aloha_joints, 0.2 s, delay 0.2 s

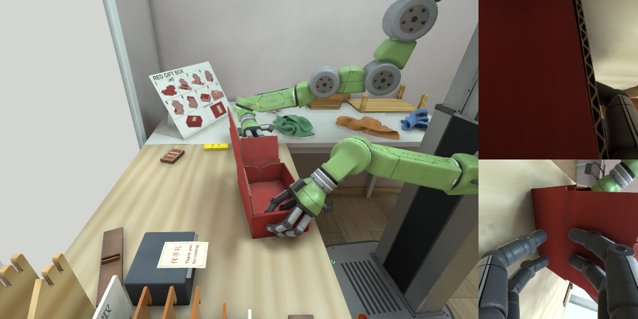R joints 21 11 59 5 111 -134 -64, 523 -143 849, -5 92 -38, -1 38 93, 25, tips 18 -21 146, 18 21 147, -18 20 147, -18 -21 146. L joints -18 -43 64 77 -4 -67 -45, 532 136 809, 71 11 -70, -9 99 7, 4, tips 18 12 144, 18 -9 142, -18 -8 145, -18 12 144. Torso joints 661. Base. Camera 662 552 1258, -10 -85 -51, -99 12 -1
[-0.314, -0.745, 1.114, 1.337, -0.075, -1.173, -0.788, 0.03, 0.018, 0.012, 0.144, 0.018, -0.009, 0.142, -0.018, -0.008, 0.145, -0.018, 0.012, 0.144, 0.370, 0.191, 1.034, 0.086, 1.934, -2.337, -1.114, 0.20, 0.018, -0.021, 0.146, 0.018, 0.021, 0.147, -0.018, 0.020, 0.147, -0.018, -0.021, 0.146, 0.661, 0.000, 0.000, 0.000]

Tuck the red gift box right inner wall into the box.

[-0.311, -0.739, 1.104, 1.325, -0.076, -1.164, -0.792, 0.00, 0.019, 0.003, 0.141, 0.019, 0.000, 0.138, -0.017, 0.008, 0.137, -0.017, -0.006, 0.135, 0.223, -0.056, 1.326, 0.231, 1.729, -2.199, -1.002, 0.20, 0.019, -0.021, 0.146, 0.018, 0.021, 0.147, -0.018, 0.021, 0.147, -0.018, -0.021, 0.146, 0.660, 0.000, 0.000, 0.000]
